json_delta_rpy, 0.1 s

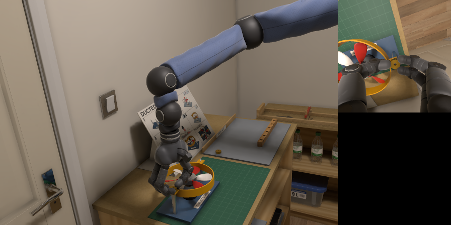R 767 31 107, 2 4 -100, 46 89 5, 14, tips 0 -20 158, 15 16 160, -15 18 160. Base. Camera 359 820 705, 42 -84 -35, -91 -41 -10

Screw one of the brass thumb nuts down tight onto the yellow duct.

{"arm": {"position": {"x": -0.6, "y": 0.6, "z": 0.0}, "rotation": {"roll": 0.0, "pitch": 0.1, "yaw": -10.4}, "grip": 0.00}}
